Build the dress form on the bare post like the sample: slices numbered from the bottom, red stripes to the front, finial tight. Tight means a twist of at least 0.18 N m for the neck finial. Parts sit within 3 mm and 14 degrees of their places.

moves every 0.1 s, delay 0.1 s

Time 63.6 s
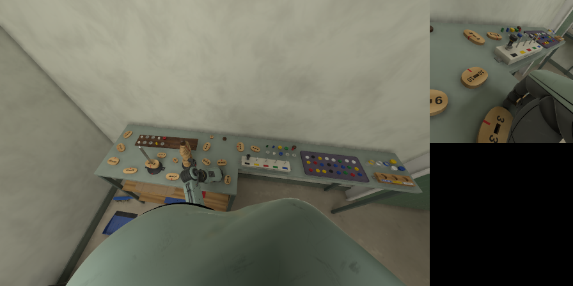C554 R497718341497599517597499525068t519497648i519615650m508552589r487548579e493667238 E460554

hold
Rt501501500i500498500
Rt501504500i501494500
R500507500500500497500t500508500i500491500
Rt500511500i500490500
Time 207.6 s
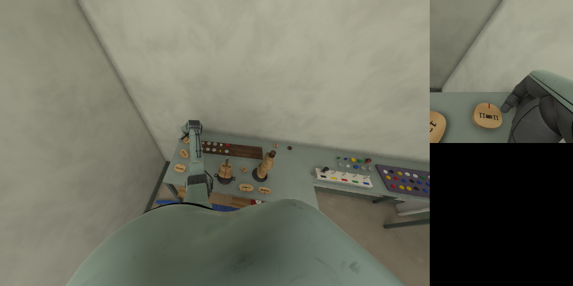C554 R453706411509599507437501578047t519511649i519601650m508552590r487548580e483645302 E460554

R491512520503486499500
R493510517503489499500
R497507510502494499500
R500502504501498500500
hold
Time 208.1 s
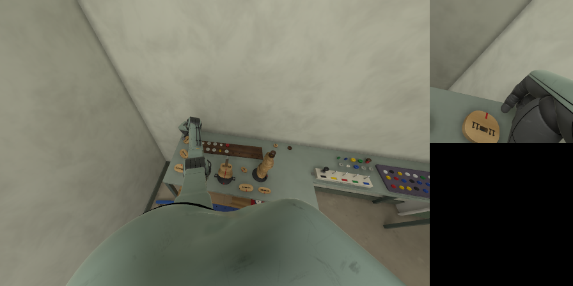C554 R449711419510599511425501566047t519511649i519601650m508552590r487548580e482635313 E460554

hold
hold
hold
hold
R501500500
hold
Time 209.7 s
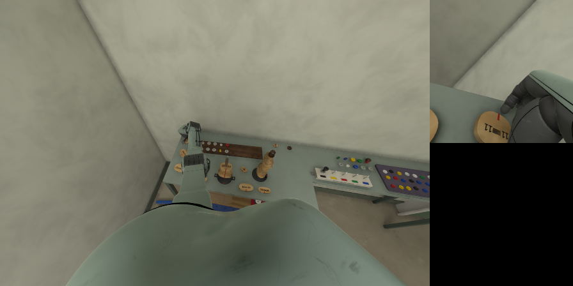C554 R446718419509599513425498566044t520513649i519599650m508552590r487548580e481632316 E460554

hold
Rt499502500i500499500
Rt499506500i500496500
Rt500509500i500492500
R501508499t500512500i500490500
R500508499t500512500i501489500
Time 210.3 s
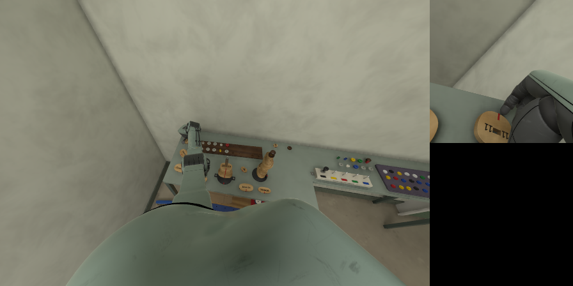C554 R446718419509599512425499566040t520514649i519594650m508552590r486548580e480632316 E460554

Ri500494500
Rt500512500i500495500
R500508499t500503500i500496499
R500507499t501506499i501491498m500500497r500500497
R500506499m500499496r500500496
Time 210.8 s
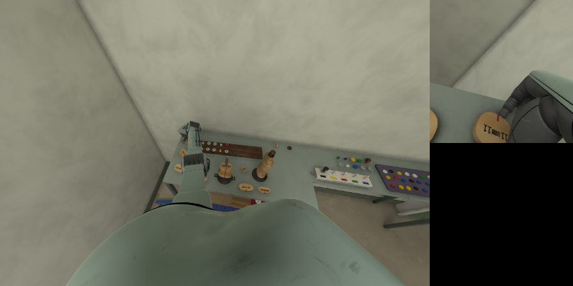C554 R446718419509599512425499566034t519517649i519588650m508552589r486548580e480632316 E460554

R501505498t501508499i501491499
R501504498i501493499m500500496r500500496
R501503498m500500496
R500501499i501492499m500500496r500500497
R500499499500500500500m500500496r500501497
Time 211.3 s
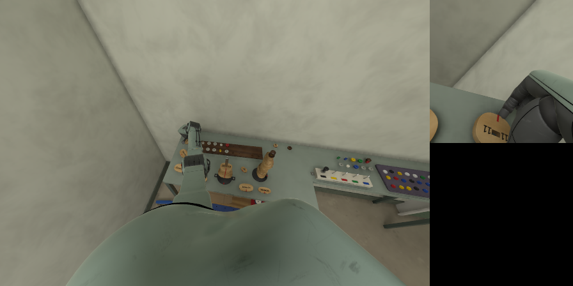C554 R446718418509599513424498566033t519517648i520587650m508552583r487548573e481633315 E460554

R500497499499500499500
R500495500499500499500m500501497r500501497
R500493501
R500493500
R500495500t501508500m500501498r500502499
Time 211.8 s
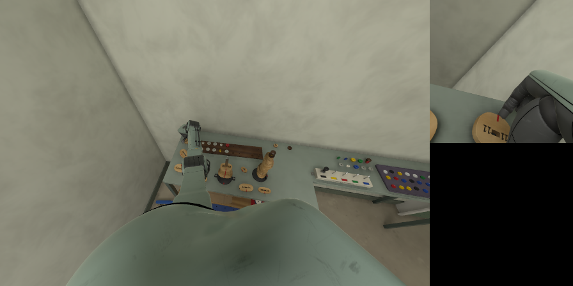C554 R447716418510599512424500565034t519517648i520587650m508553578r486550569e481634314 E460554

R500497500
hold
hold
R501495494500498500500
R503490486500495500500
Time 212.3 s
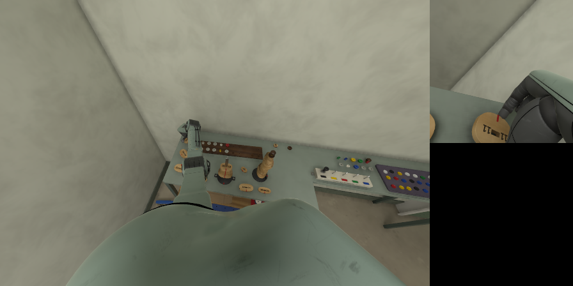C554 R447714417510599511424500565034t520517649i520587650m508554576r486551569e481636312 E460554

R507490476500492500500
R509493469500489500500
R511495461500486500500
R513496454499484500500
R515497449499481500500
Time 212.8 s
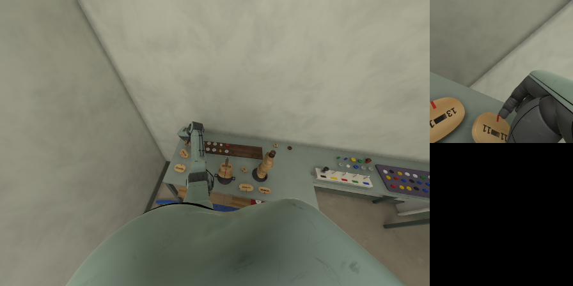C554 R451710401507599514413499549034t520517649i520587650m508554576r486552569e487650295 E460554

R519499446499479500500
R522503450499479500500
R527509463499480500500
R525513477498484500500
R517515490498490500500
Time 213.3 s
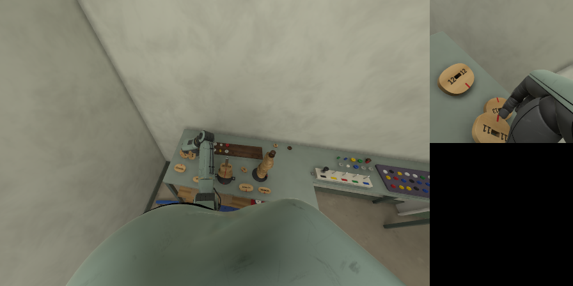C554 R463711377502599517401499514034t520517649i520587650m508554576r486552569e493658283 E460554

R508515497
R503514499
R500511499
hold
hold
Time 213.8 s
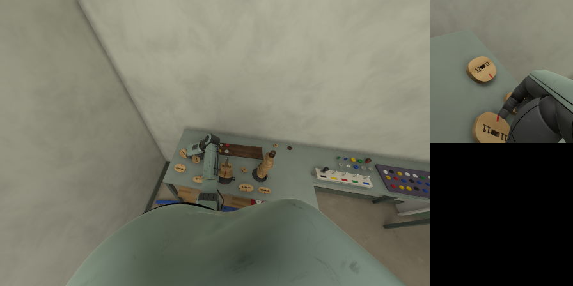C554 R466718376501599515400500508034t520517649i520586650m508554576r486552569e494657284 E460554

R500502500500499500500t500506499i501494499
Rt500502500i500498500
Rt499500500i500501500
R500500500t500499500
R500493500i500501500
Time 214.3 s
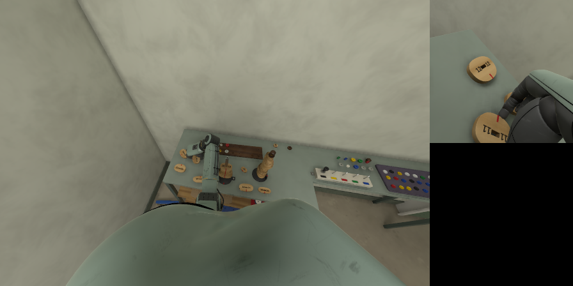C554 R466718376501599516400500507036t520515649i519588650m508554576r486552569e494657284 E460554

R500486500t500499500i500501500
R500483500t500498500i500504500m500499502r500499502
R500485500t500495500i500510500m500499507r500498506
R500491500t500493500i500511500m500500507r500497508
Rt500496500m500500507r500499506
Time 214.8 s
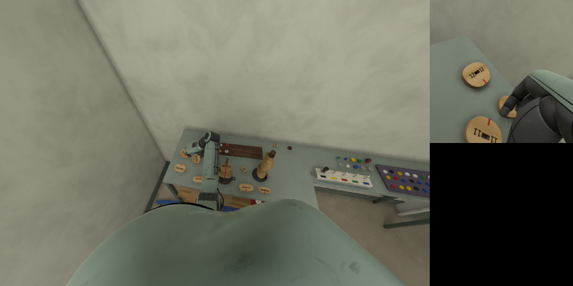C554 R466711376501599516400500508045t520511649i519597650m508553582r487549574e494657284 E460554

Rm500500506r500499505
Rt499502500m500499505
Ri500501500m500500503
Rt500499500i500504500
Rt500491501i500512501
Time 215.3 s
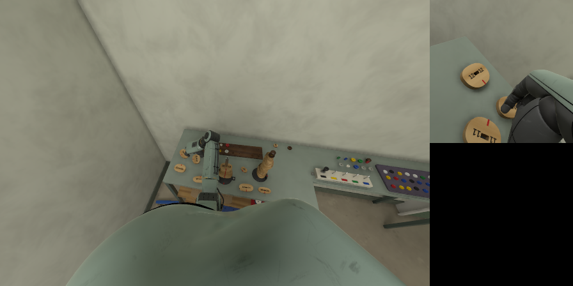C554 R466711375501599515400500508047t519510649i519601650m508552589r487548579e494657284 E460554

Rt500482500i500515500
Rt500482499i500519498r500500501
Rt500486498
hold
hold
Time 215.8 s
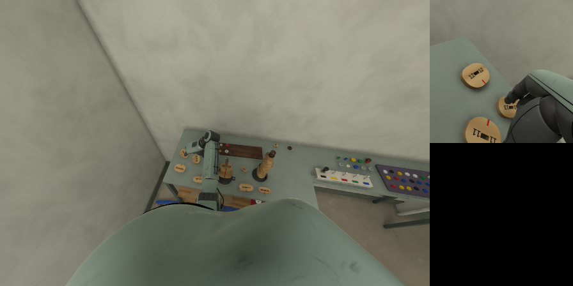C554 R466711375501599515400500508082t519487648i519623649m508553589r487548580e494657284 E460554

hold
R499499500499506500500t500502501i500498501
R499498500498512500500t500505501i500495501
R499497498497519500500t500508501i500492501
R500497498497525501500t500510501i500490500
R500497498497527502500t500510501i500490500
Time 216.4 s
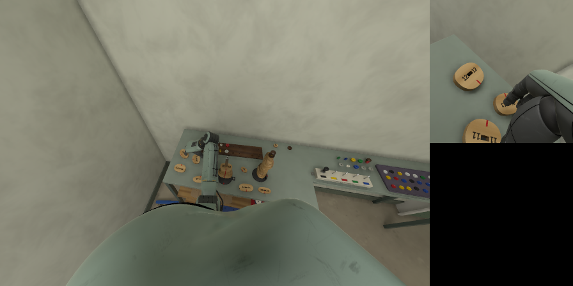C554 R466710375504599511404500530072t519492648i519616650m508553589r487548580e493660277 E460554

R499497498497527502500i500490500
R499497498497528502500t500504498i500490498
R500497498498528502500t500503498i500496500
R500496498498528502500t500506499i500496497
R500497498498528503500t500508499
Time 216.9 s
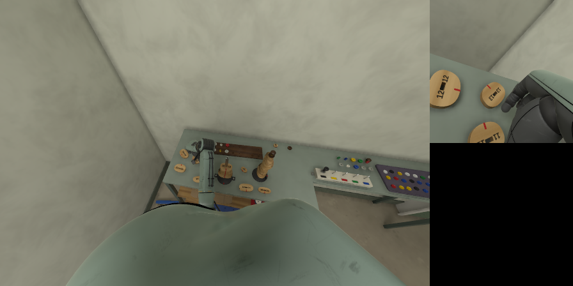C554 R466708374504600503433500574054t519504649i519602649m508553589r487548580e492663267 E460554

R500498498498529503500t500505500
R500497498498530503500t500504498
R500497498499530503500t500504499i500499500
R500498497500530504500t500501500i500500499
R500499497500530504500t500501499i501500500
